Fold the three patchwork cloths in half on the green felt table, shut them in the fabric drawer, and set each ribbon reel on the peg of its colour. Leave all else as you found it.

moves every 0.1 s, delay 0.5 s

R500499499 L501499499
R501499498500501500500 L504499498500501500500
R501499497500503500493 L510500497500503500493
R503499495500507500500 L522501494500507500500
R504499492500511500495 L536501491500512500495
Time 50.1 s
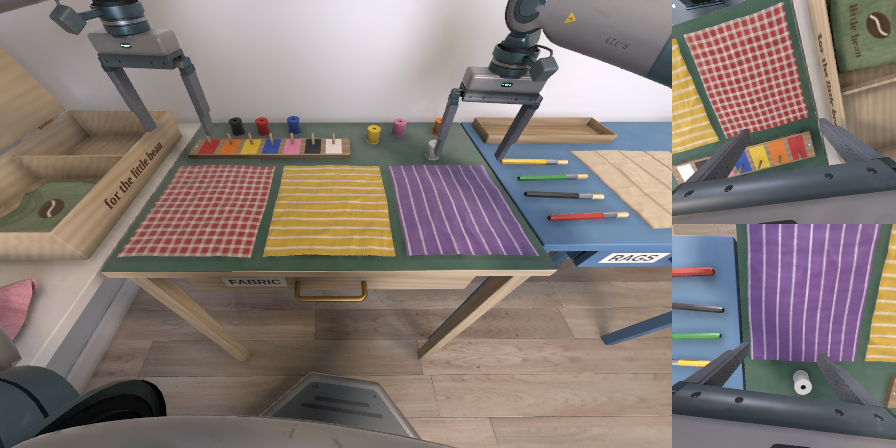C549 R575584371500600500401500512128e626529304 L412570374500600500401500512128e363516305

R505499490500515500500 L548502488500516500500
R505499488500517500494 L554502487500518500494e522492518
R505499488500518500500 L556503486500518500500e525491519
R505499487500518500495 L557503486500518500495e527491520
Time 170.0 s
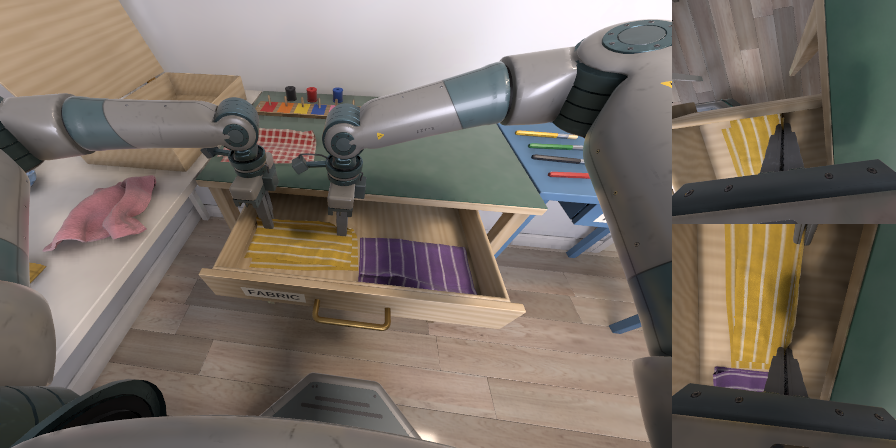C549 R502621343500600500512500599003e581528326 L455621348500600500512500599002e375545324

hold
R500499499500500500513 L500499499500500500514
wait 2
L501498500
R501499500500500500510 L501498500501500500510
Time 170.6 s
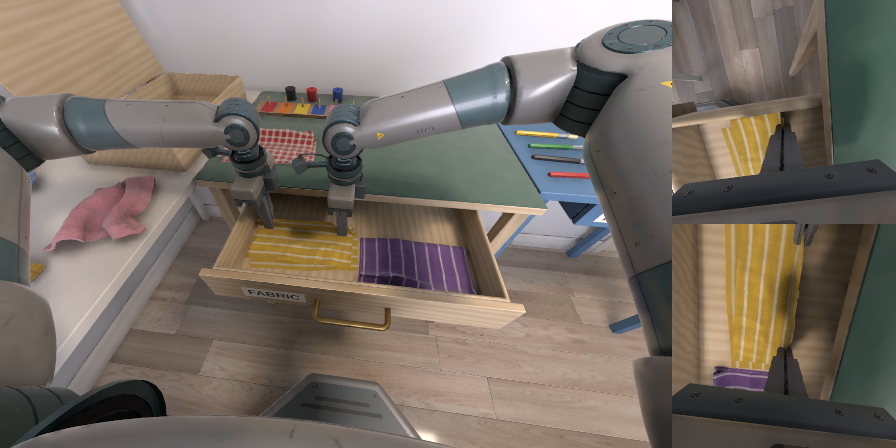C549 R502621343500600500512500599003e581528326 L456621348500600500512500599002e375545324

R501498500
R501496501 L501497501
R501492501 L501492501
R501486501 L501485501
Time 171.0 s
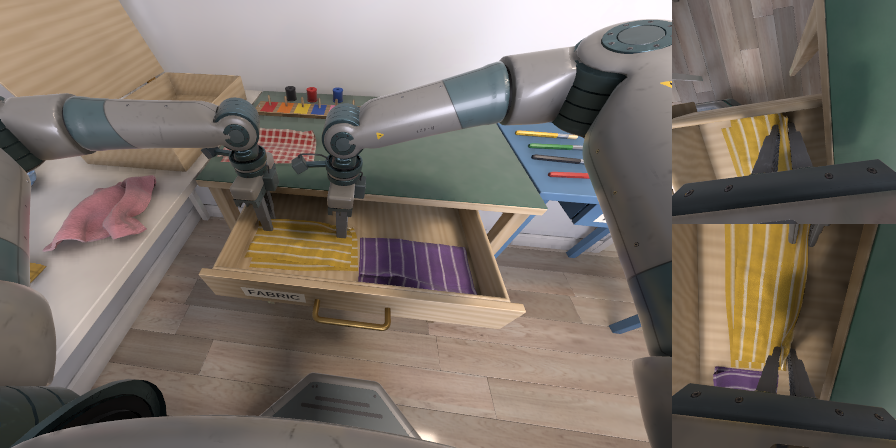C549 R502621343500600500512500599016e581528326 L456621348500600500512500599016e375545324

R501475500 L501474500
R501463500500500500503 L501463500500500500503e503479499
R501454500 L501455500
R500450500 L501450500500500500505
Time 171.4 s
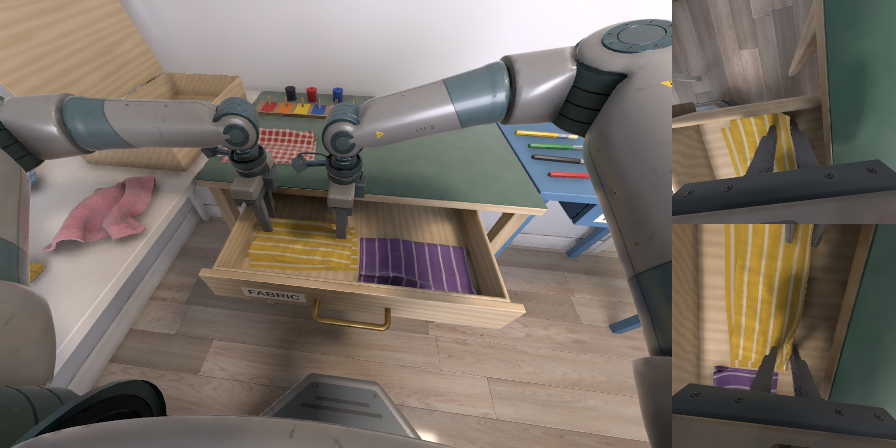C549 R502620343500600500512500599026e581528326 L456620349500600500512500599026e375544324

R500450502500500500503 L500449502
R500450504500500500509 L500449504500500500506
R500452509 L499452509
R500456512e495479493 L500456512499500501503
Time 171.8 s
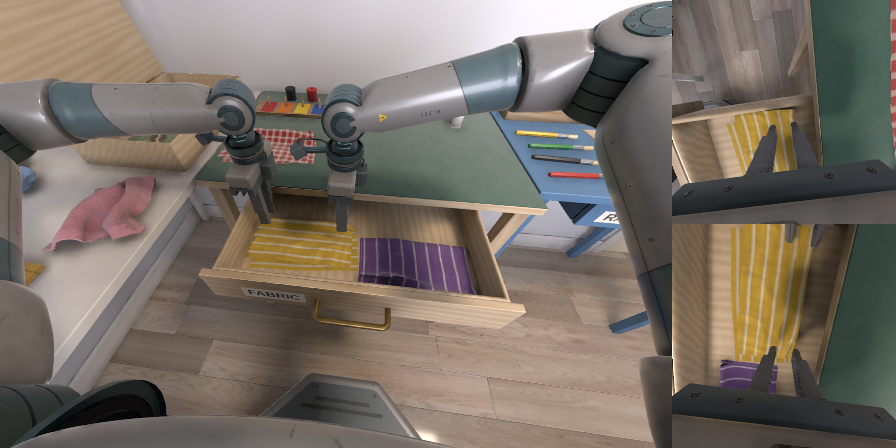C549 R502610344500600500512500599029e582522324 L456610349500600500512500599029e375538323

R499465512 L499465512
R499475509 L500475509
R500487505 L500486505
R500494502501500500503
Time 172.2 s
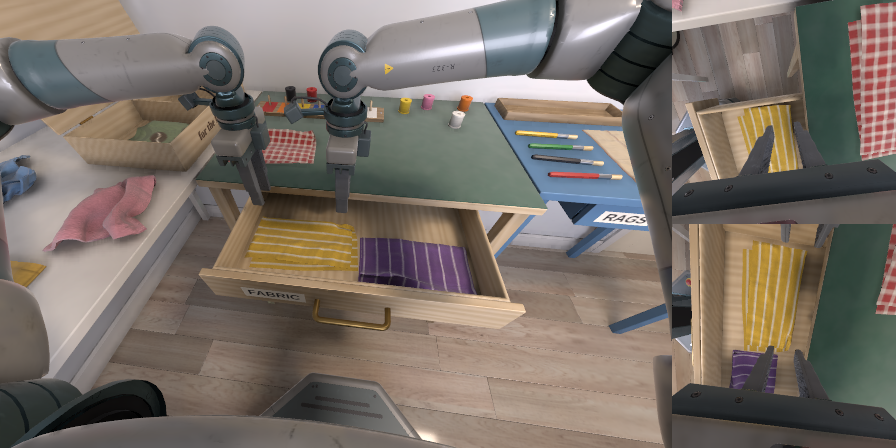C549 R502593345500600500512500599038e583514321 L456593351501600501512499599037e375531322

hold
hold
hold
hold
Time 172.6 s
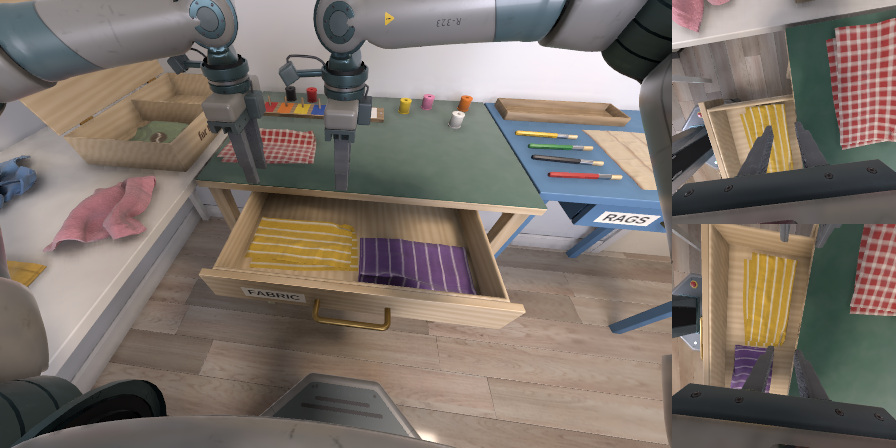C549 R501583349500600500512500599038e581509320 L455583355500600499512501599040e378526322

R501499499
hold
hold
hold
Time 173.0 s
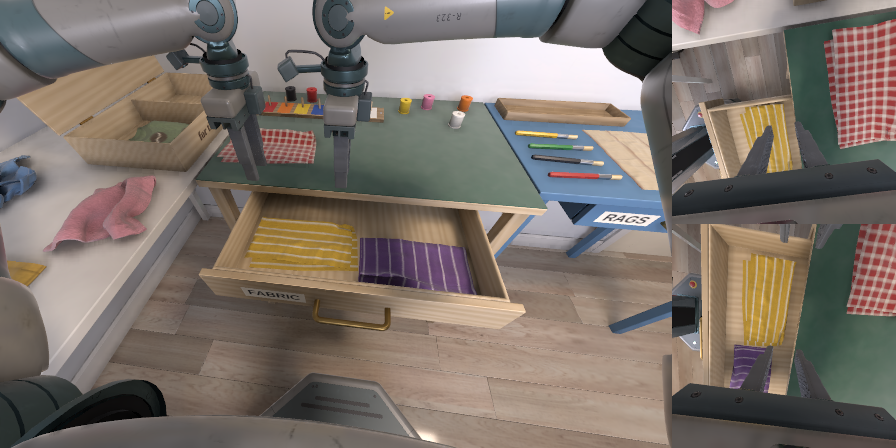C549 R501583349500600500512500599041e581509320 L455583355500600500512500599040e378526322

hold
hold
R502499500
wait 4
B502504505
B509514519
R499500499 B517526535
B521534543
B518531539
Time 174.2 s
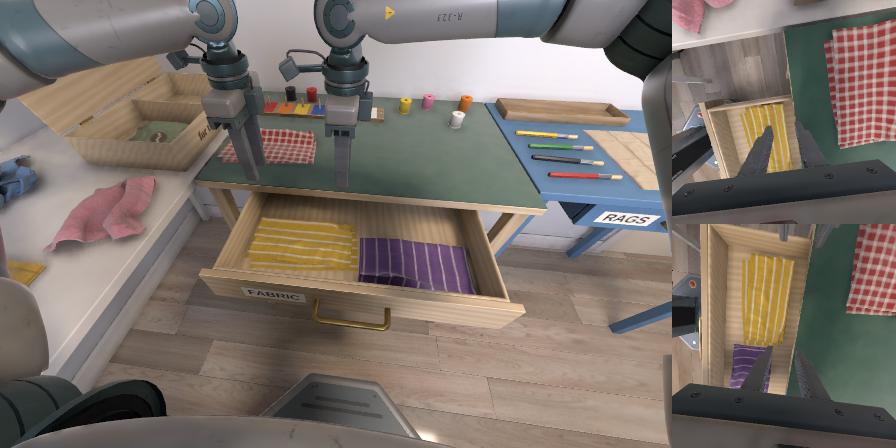C549 R502583349500600500512500599041e581509320 L455583355500600500512501599040e378526322

B511518523
L504495495501500500500
hold
hold
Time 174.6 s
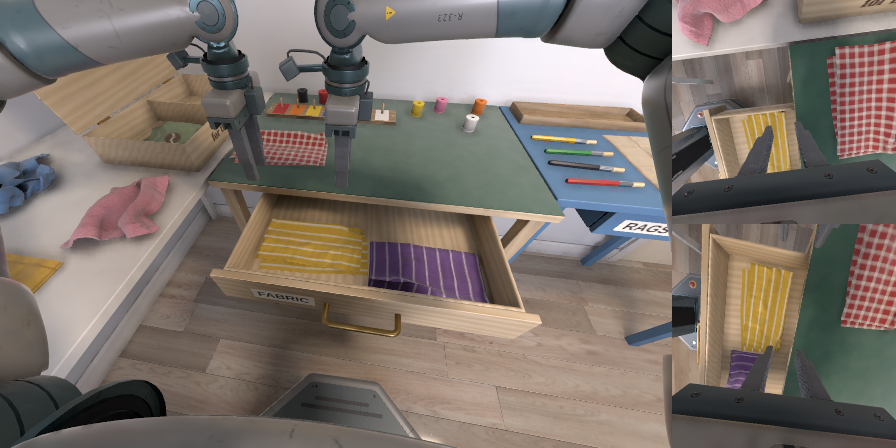C549 R501583350500600501512499599041e576509323 L455583355499600500512500599040e373526323

hold
hold
hold
hold
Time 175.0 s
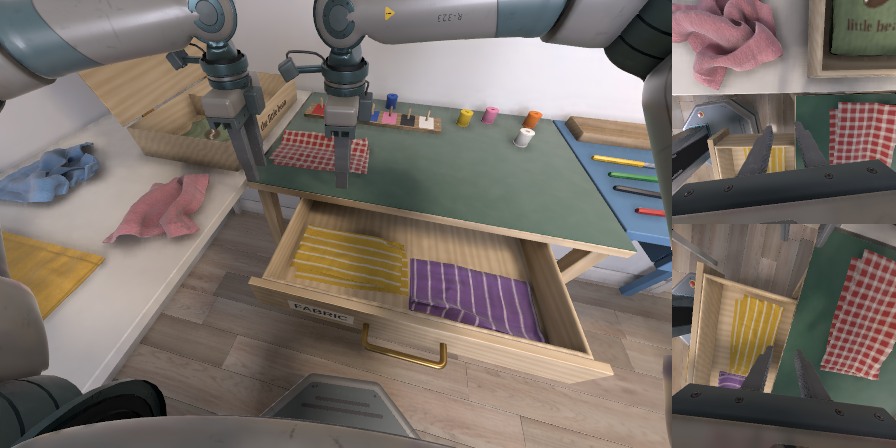C549 R502583349500600501512499599041e582509319 L456583354500600500512500599040e378526323

hold
hold
hold
R501499504 L501499504
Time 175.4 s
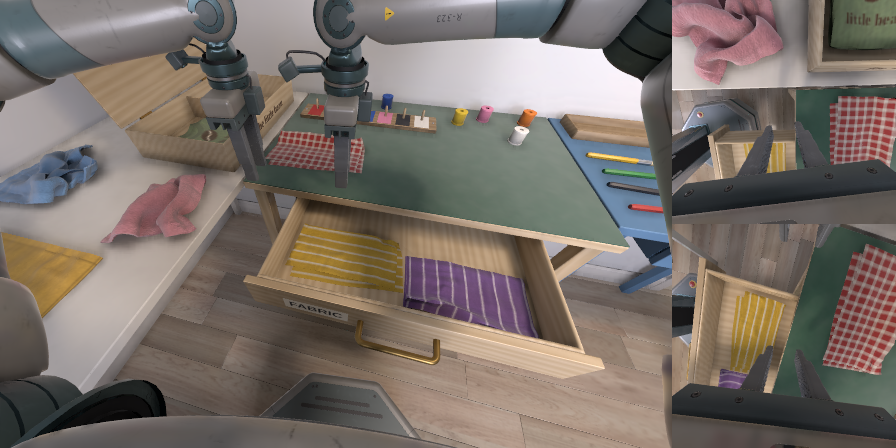C549 R501584349501600500512500599041e581509320 L455583355500600500512500599040e378526322

R503499510500501500500 L503499511500501500500
R504499521 L505499524
R506500532500502500503 L506499535500502500503
R507500540500503500500 L507499543500503500500
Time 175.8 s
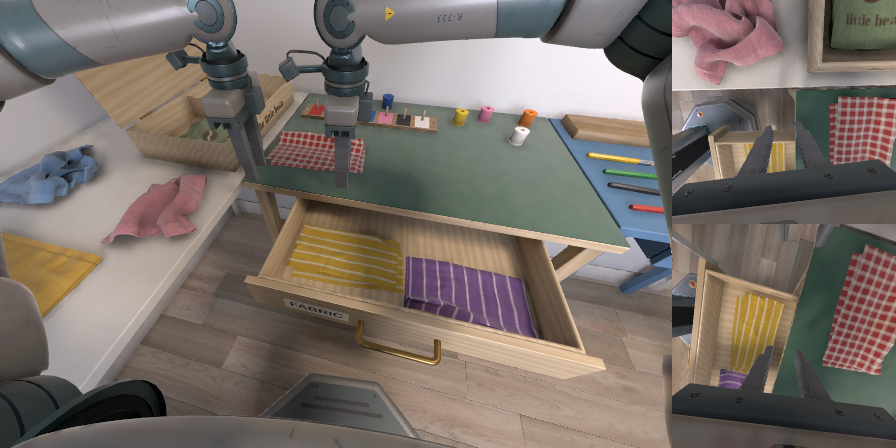C549 R501583349500600500512500599041e581509320 L455583355500600500512500599040e377526322

R507500543 L508499547501503500500
R507500544501503500500 L509499549501503500500e529500517
R507499544501503500500 L509499549501503500503
R508500544501503500500 L508499549501503500500
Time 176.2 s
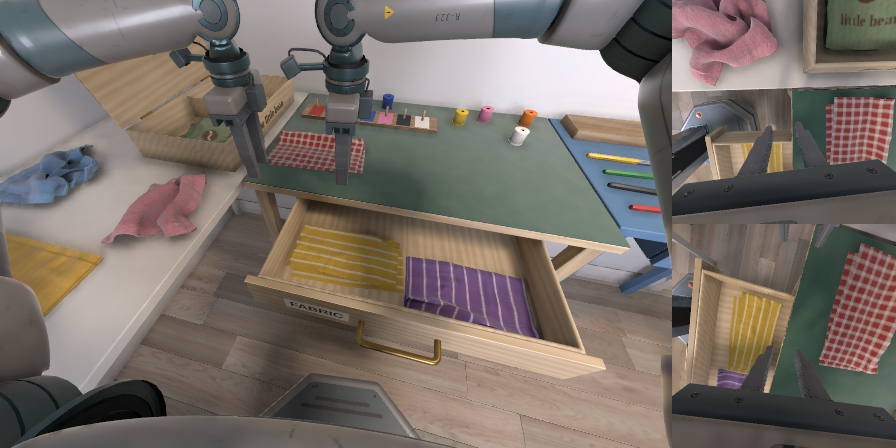C549 R502583354500600500513500599042e580511321 L456583360500600500513500599040e381527325

R507499544501503500504 L508499549501503500500
R507500544501503500500 L508499549502503501500
R507500544501503500505 L509499549502503501503
R508500545501503500500 L509499549502503501500e545501517
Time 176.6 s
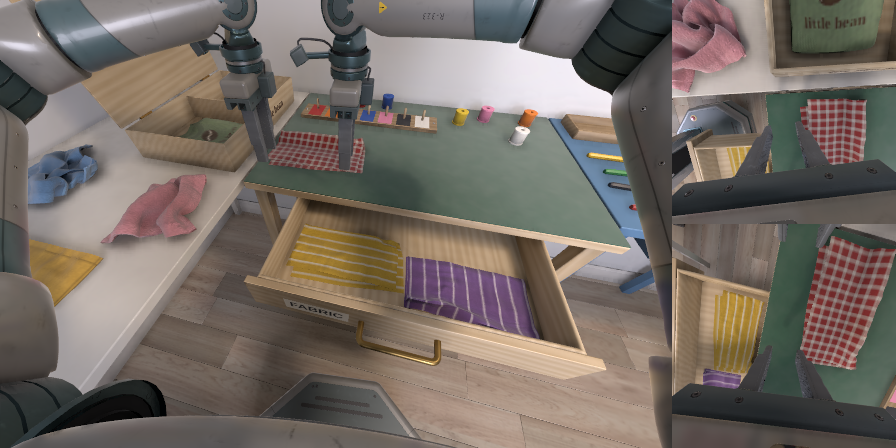C549 R504583368500600500516500599044e575515323 L458583376501600499516501599046e389527330

R507500544501503500500 L508500548501503500500e547503516
R506504540501503500500 L507504544e546504514
R505509534 L506510538501502500500
R504513521 L505514525
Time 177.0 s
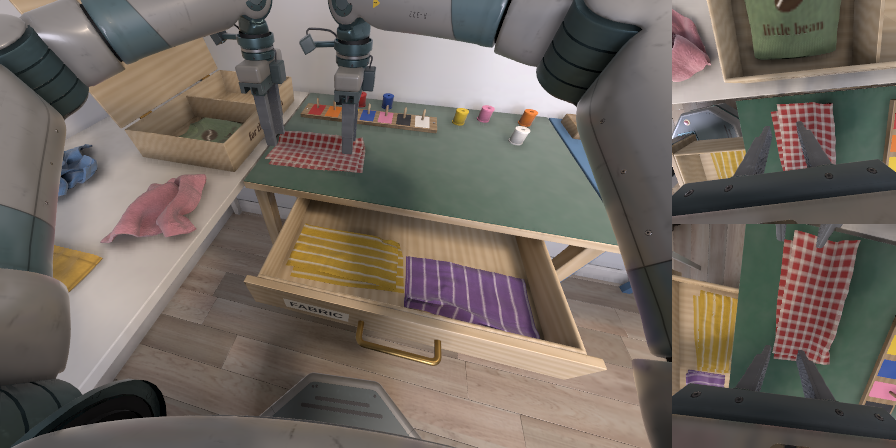C549 R506584384500600499520500598049e567519325 L461583392500600499520501598049e401528336

R503514510 L503515512
R502509501
R501504498 L501503499
hold
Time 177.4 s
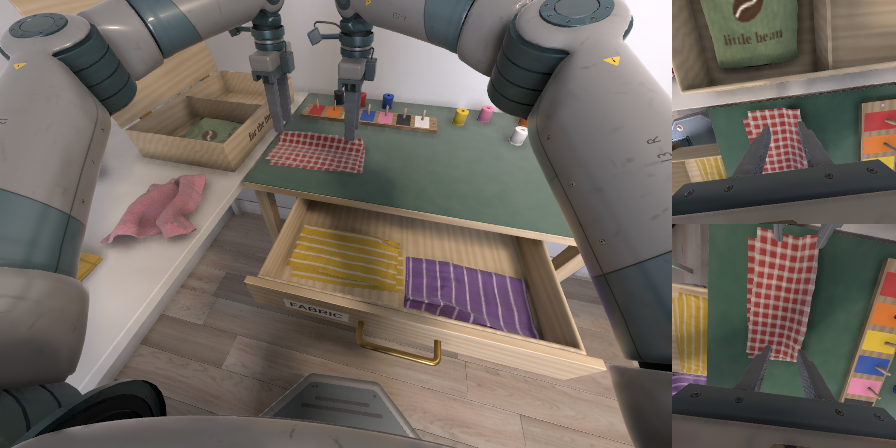C549 R508585398500600499523501597049e553525327 L463584408501600499523501597049e416529340

hold
hold
R501501499 L500501499
R501503499 L501503499
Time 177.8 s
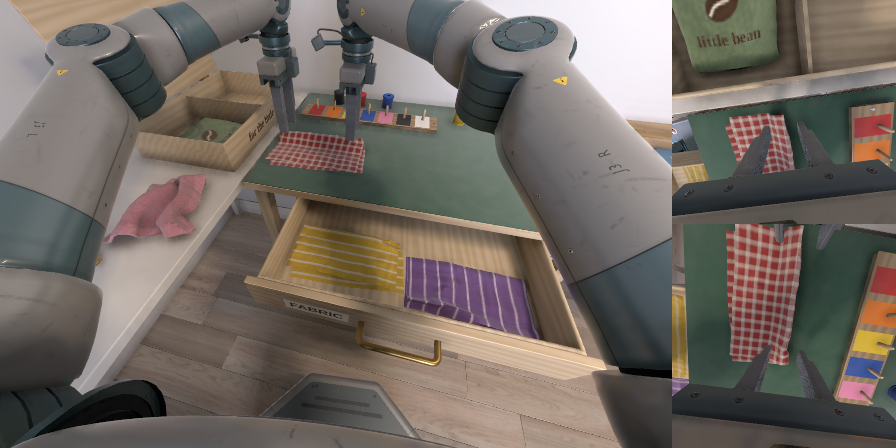C549 R509589403500600500524500597049e551528328 L464589413500600499524501597049e419532341

R501507499 L501507498
R501510498 L501510498
R501513498 L501513498
R501514498 L501514499
R501515498 L501514499
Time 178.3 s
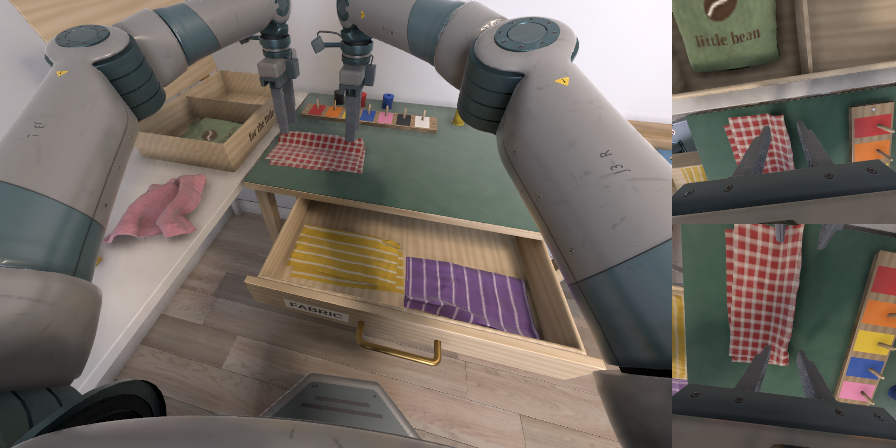C549 R509589403500600500524500597049e551528328 L464589413500600500524500597049e419532342

R501514498 L501513499
R501511498 L501510498
R501507499 L501507498
hold
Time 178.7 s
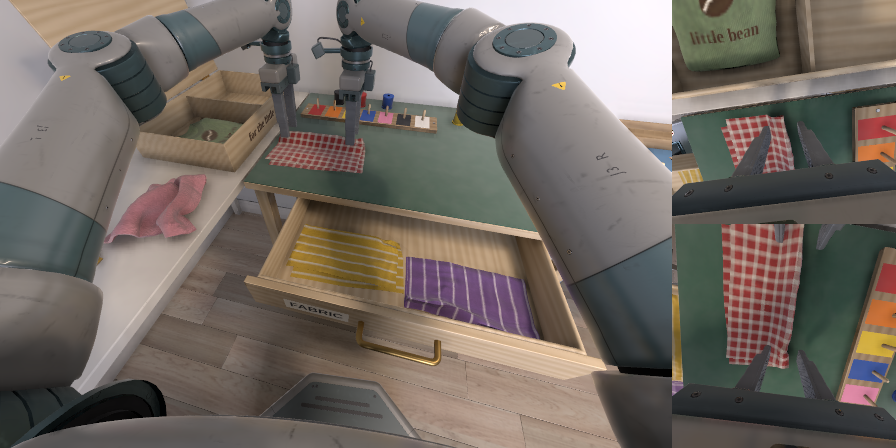C549 R509593403500600500524500597049e552530329 L464593413500600500524500597049e418535342

hold
hold
hold
R501500498500500500494 L500500499500500500494
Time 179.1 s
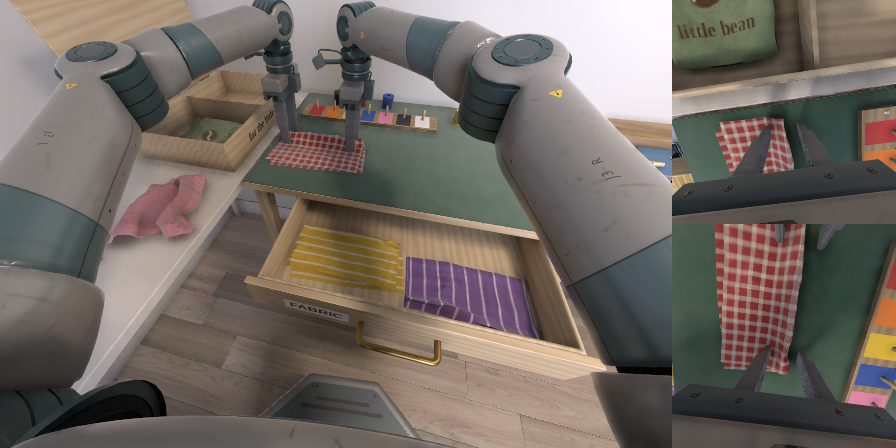C549 R509598403500600500524500597049e553532329 L464598413500600500524500597049e417537342

hold
hold
hold
R501500499500500500493 L501500499501500500493
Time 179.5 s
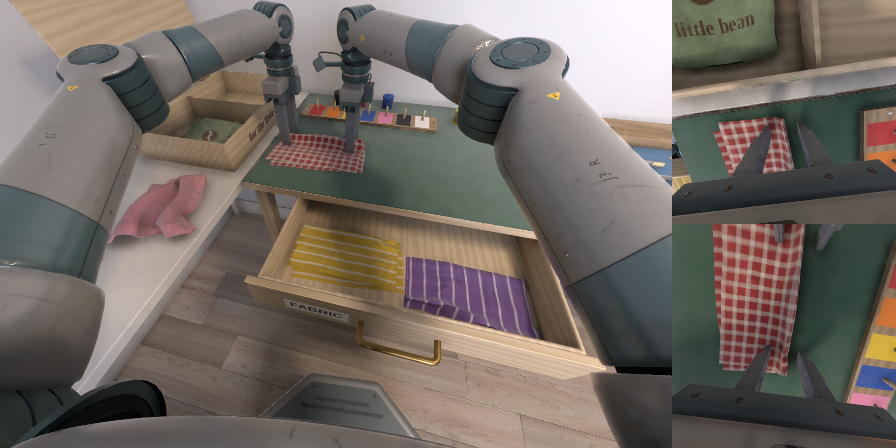C549 R509598403500600500524500597049e553533329 L464598413500600500524500597049e417537342

hold
hold
hold
R501500499501500500493 L501500499500500500493
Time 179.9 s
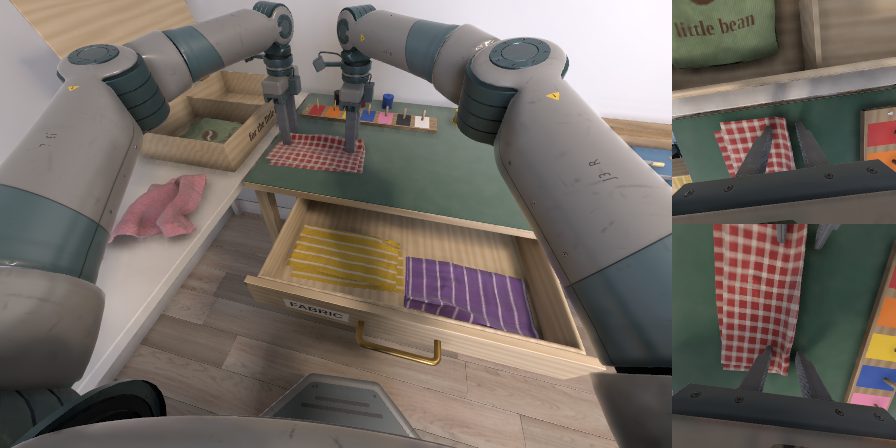C549 R509598403500600500524500597043e553533329 L464598413500600499524501597043e417537342

hold
L501501500500500500497
hold
hold
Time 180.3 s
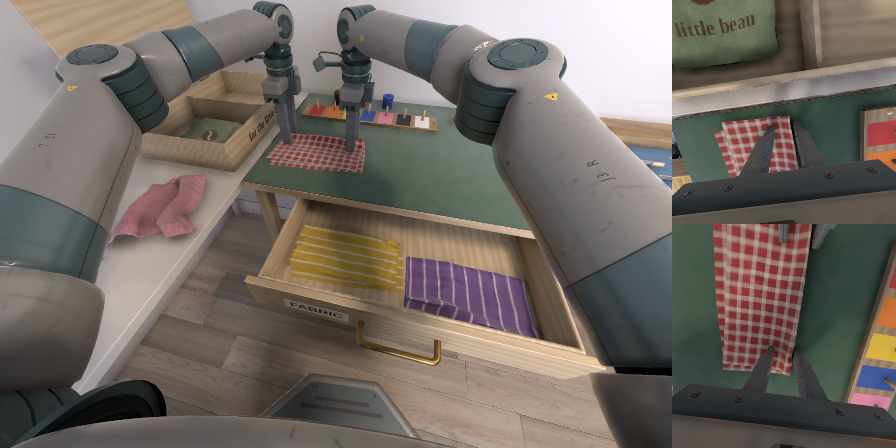C549 R509598403500600499524500597029e552533329 L464598413500600500524500597029e417537342

hold
hold
R501500499500500500493 L501500499501500500495
hold
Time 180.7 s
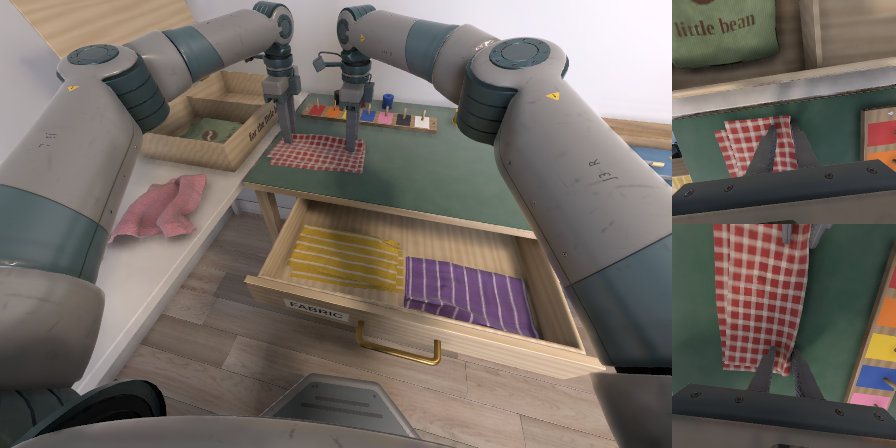C549 R509598403500600500524500597029e553533329 L464598413500600499524501597027e417537342

hold
hold
hold
R501500499500500500492 L501500500500500500492
hold
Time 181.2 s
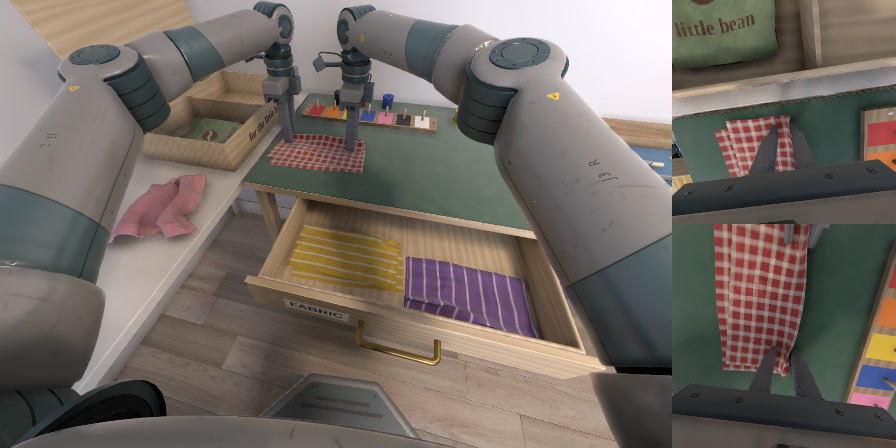C549 R509598403500600500524500597022e552533329 L464598413500600499524500597022e417537342

L500501499
hold
R501500499501500500493 L500500499501500500493
R501500499501500500493 L500500499501500500493
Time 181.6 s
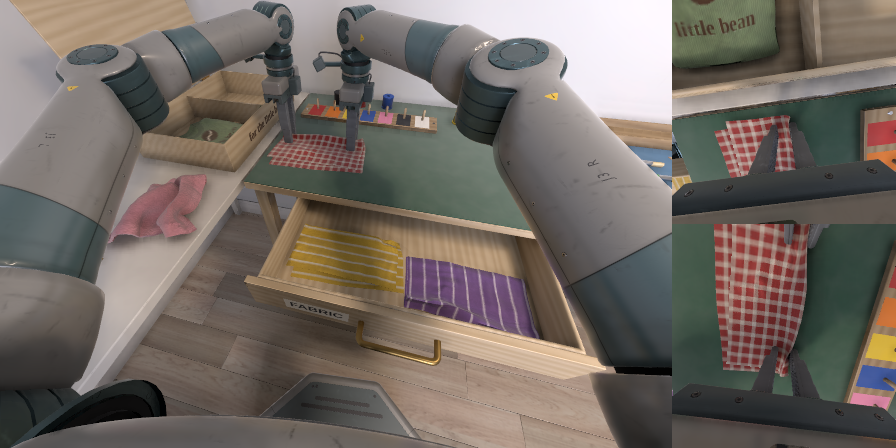C549 R509598403500600500524500597014e552533329 L464598413500600500524500597015e417537342

hold
hold
hold
hold
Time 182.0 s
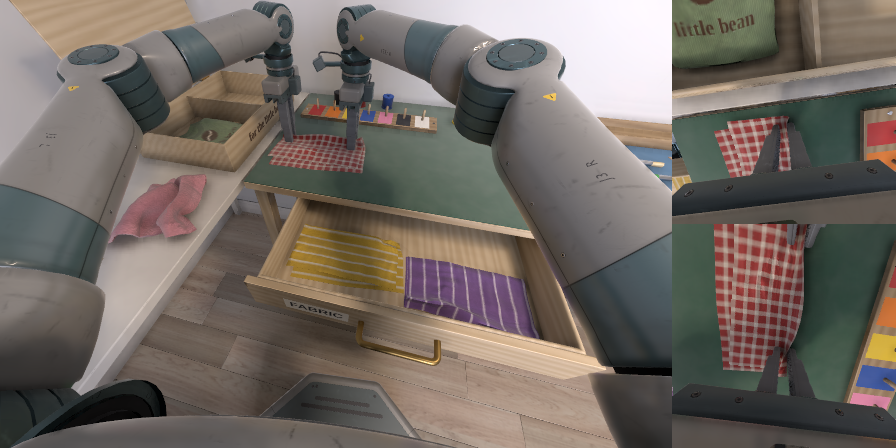C549 R509598403500600500524500597007e552533329 L464598414500600500524500597007e417537342

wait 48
R501497497 L501497497
R500492495 L501491496
R500481492 L500481493e501489499
R500471489500500500495 L500470491500500500495e501484498
R499463487 L499463489e501479497
R499461486 L499460487
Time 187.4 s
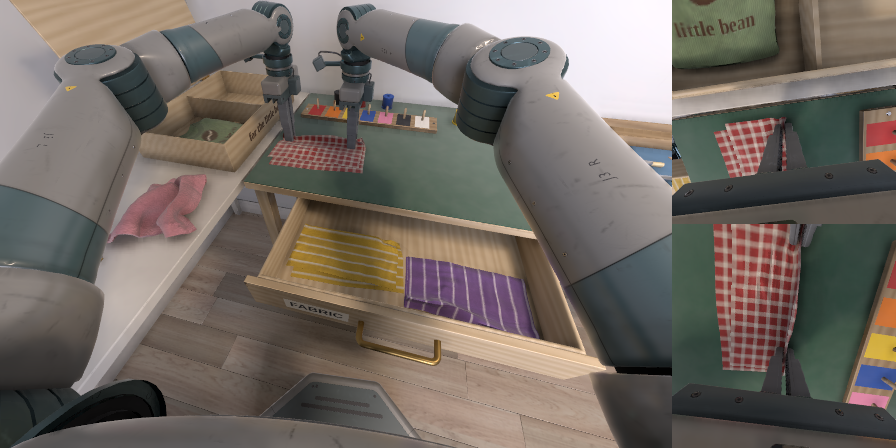C549 R509598403500600500524500597007e552533329 L464598413500600500524499597007e417537342

R500460486 L499461487
R501461485 L500461485
R501462481 L501462482
R501464477 L502463478
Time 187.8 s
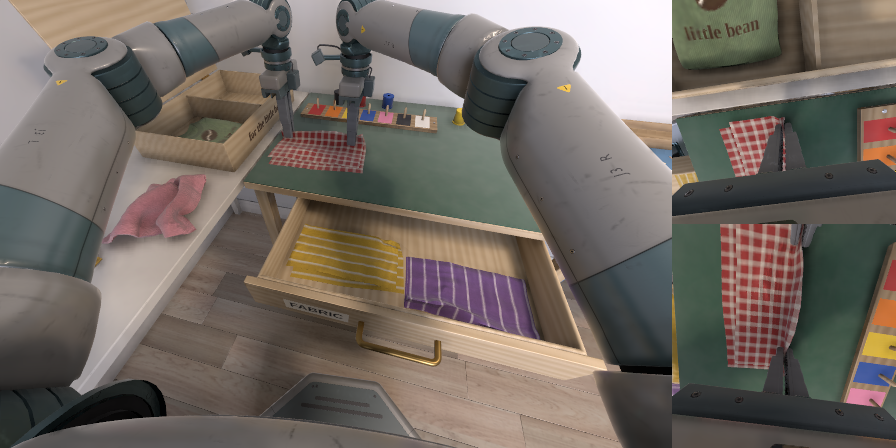C550 R509592401500600500524500597002e555527328 L464592411500600500524500597002e415532341

R503467474e517477491 L503466475
R504469472e519477491 L504469473
R505472470e522478489 L505472470
R506475467 L506474467
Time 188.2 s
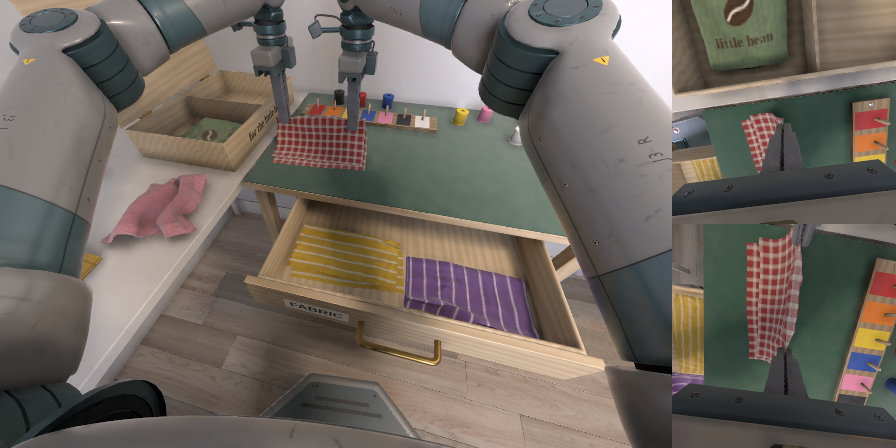C549 R508577396500600500524499597002e557519326 L463577407501600500524499597002e413525339

R508478465 L508478465
R510483462 L509482463e491490494
R512488461 L511488462e491491494
R514493460499500501500 L513493461e491493494
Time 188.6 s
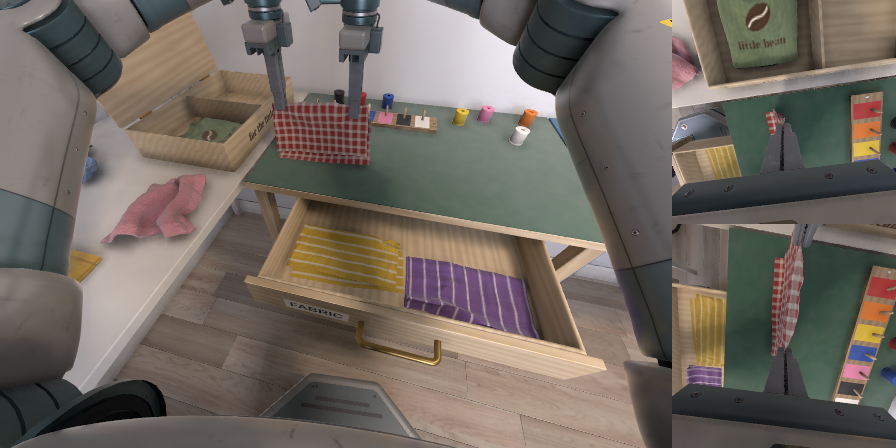C549 R509568389501600501524499597002e564511323 L464568399500600501524499597002e409520336

R515496461 L514497461
R515499461 L515499460
R515500461 L515499461
R515500460 L515499461
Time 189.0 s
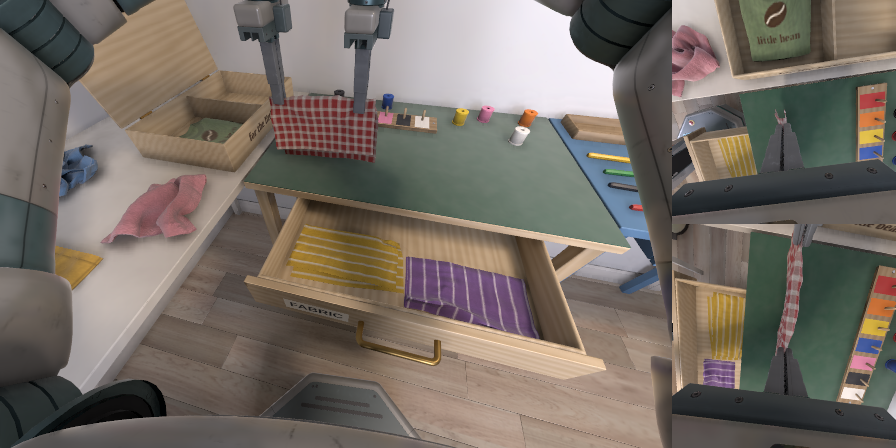C549 R512561376501600501524499597002e575504318 L467561387500600501524499597002e404516333

R515500460 L514500461
R515500461 L515500461e499495498
R515500461 L515500461e500495498
R515500461 L515500461e502493498
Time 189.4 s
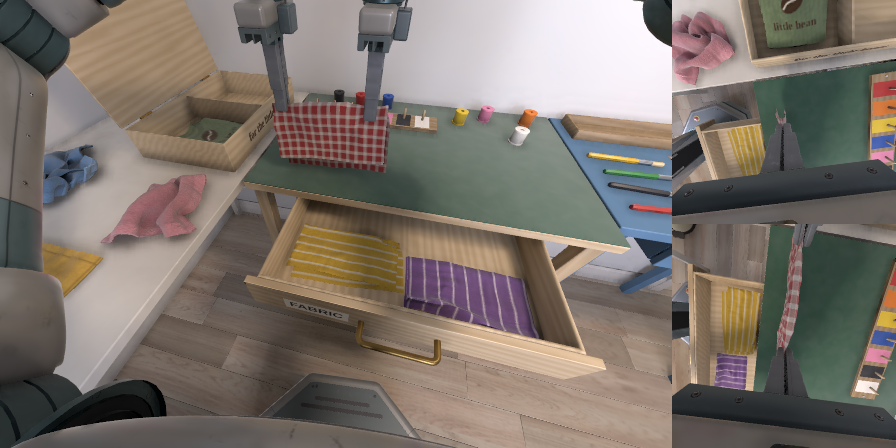C549 R517560363500600501524499597002e587501314 L472560374500600501524499597002e401514331

R515500460 L514501460
R515500461e522494484 L514500461
R514500462 L514500462
R513500464 L513500464
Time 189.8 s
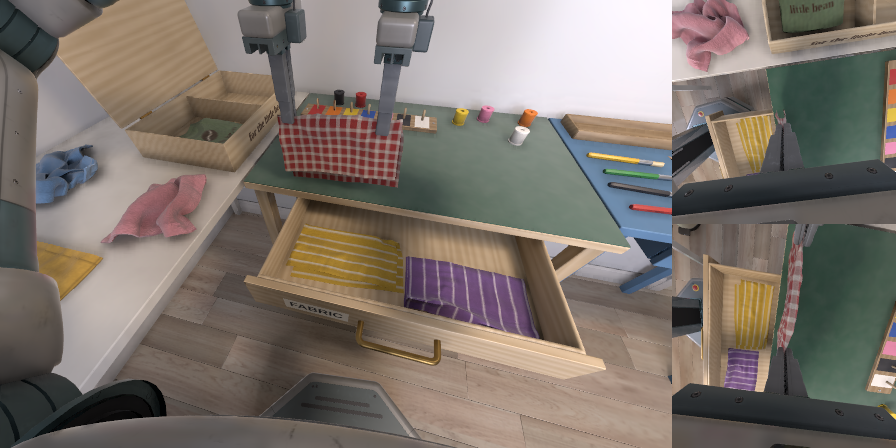C549 R522560350500600501524499597002e597500309 L477560361500600501524499597002e400513330

R511500471 L510500471
R508500479 L507500479
L504499488
R501500494
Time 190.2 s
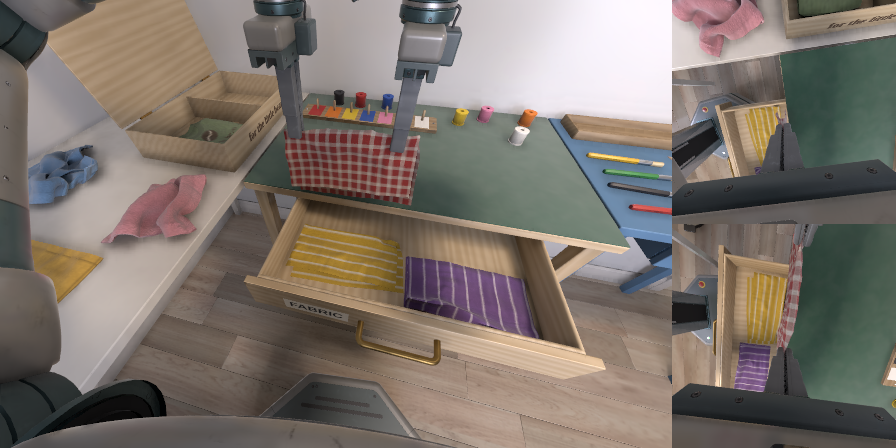C549 R526561339500600501524499597002e605497304 L481561350500600501524499597002e400510329

hold
hold
hold
hold
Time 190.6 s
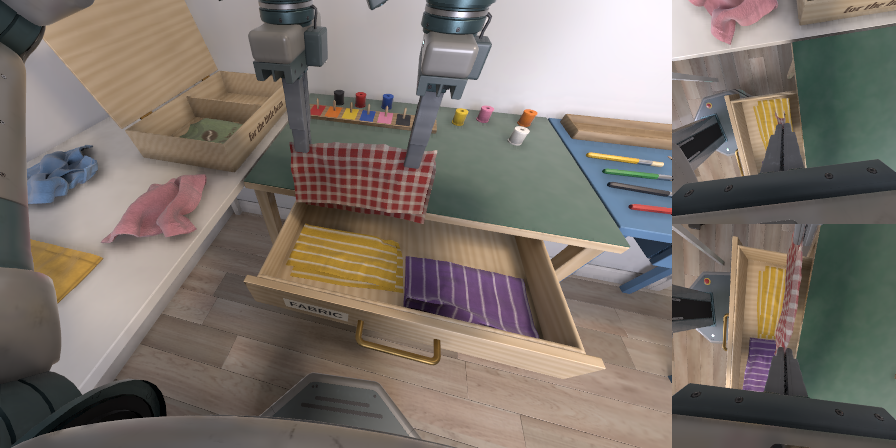C549 R529561329500600500524500597002e609497300 L484561340500600500524499597002e401509329

hold
R499499499
hold
hold
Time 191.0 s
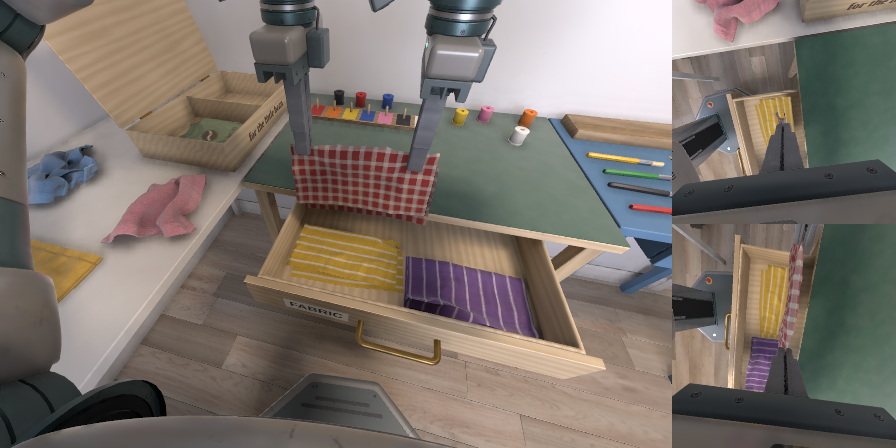C549 R529561329500600500524500597002e609497300 L484561340500600500524500597002e401509329

hold
hold
hold
hold
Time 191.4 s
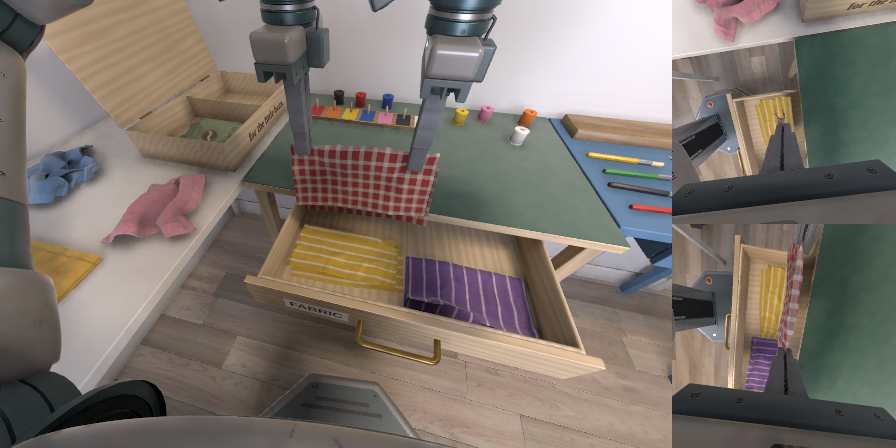C549 R529561329500600500524500597002e609497300 L484561340500600500524500597002e401509329

R499501495 L499501496
R498502491 L498502491
R495505482 L495505483
R493508475 L493508475e491500496
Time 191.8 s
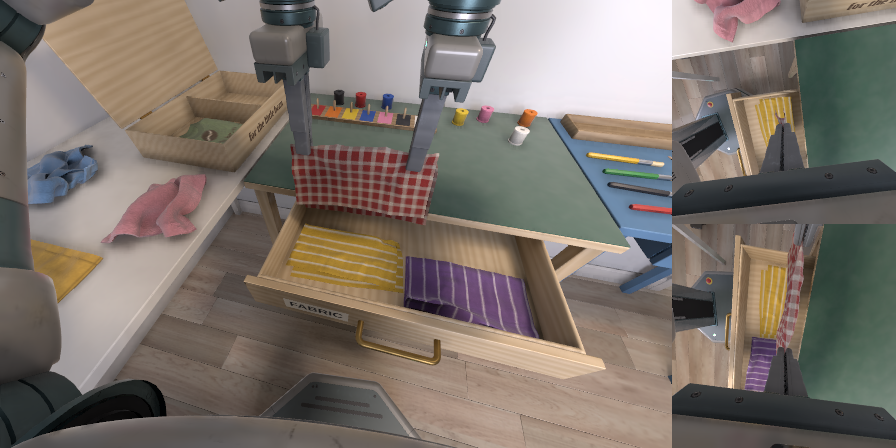C549 R529561329500600500524500597002e609497300 L484561340500600500524500597002e401509329

R491510470 L491510470e489500495
R491511468 L491511468e489500495
R491511467 L491511467e490501496
R491512467 L491512467e491502496
R491513468 L491513467e491503497
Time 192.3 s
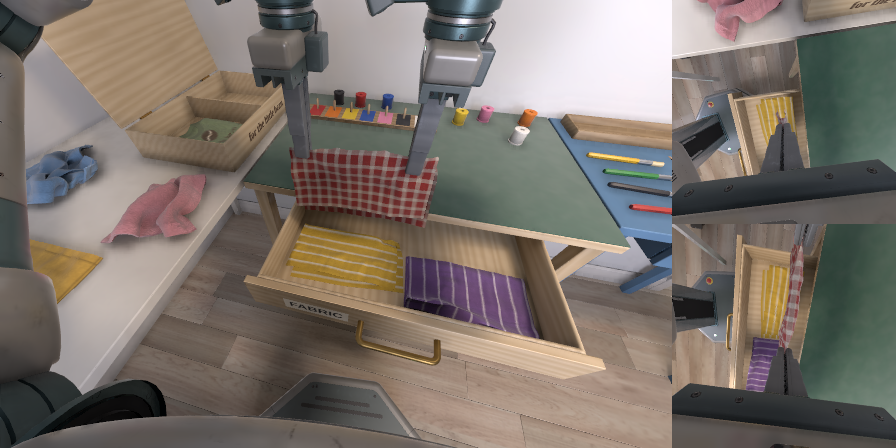C549 R528563324500600500524500597002e609496300 L483562336500600500524499597002e399509329

R491516469 L491516469e493504498
R493520473 L492521473
R494526478 L494526478
R496529484 L496529484
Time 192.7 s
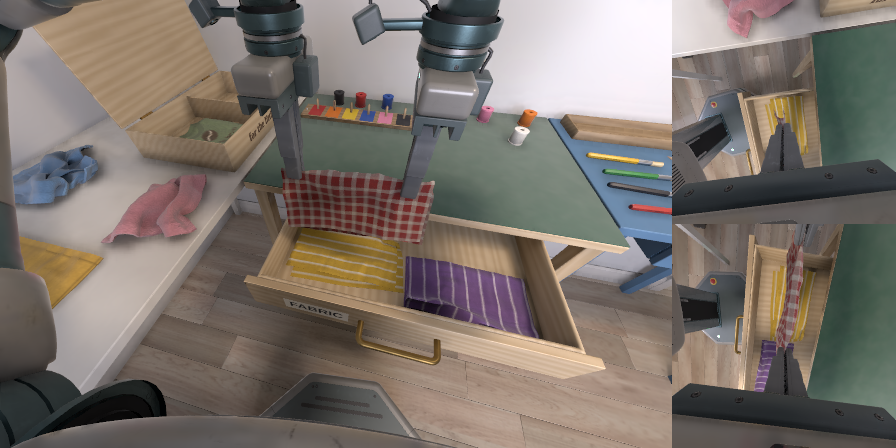C549 R525566315500600500524500597002e608495300 L480566327500600501524499597002e396509327

R497530489e494509510 L498529488
R499524493 L499524492
R500518495 L499518495
R500512498 L500512498
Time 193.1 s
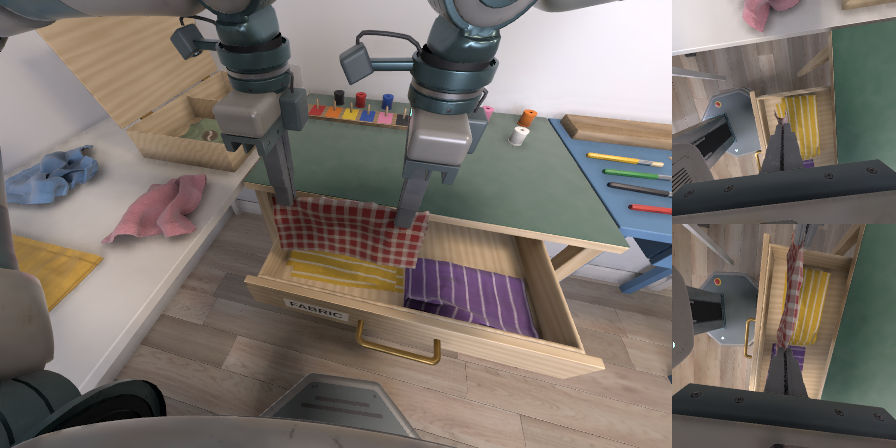C549 R523572306500600500524500597002e606494301 L478572317500600501524499597002e393510326

R501510501 L501510501
R501511505 L502512505
R502515507 L502515508
R503519510 L503518511
